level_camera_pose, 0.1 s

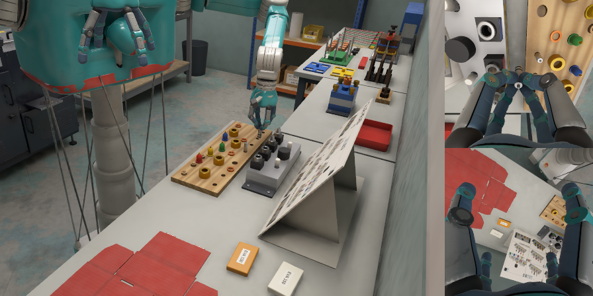R -182 193 676, 0 100 0, 68 0 73, 126, tips 0 -73 123, 72 0 123, 0 72 123, -72 0 123. L 151 507 1033, -1 100 0, -95 -1 -32, 7, tips 0 10 123, 10 0 123, 0 -11 124, -10 0 123. Base. Camera 1434, 3 50 87, 100 -6 0
R455548419500600500568500573126t500500500i500500500m500500500r500500500 L538627508499600500405499468007t500500500i500500500m500500500r500500500 B500500500

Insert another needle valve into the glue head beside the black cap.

L540622498499600500405499468000t500490495i487500493m500515491r513500493
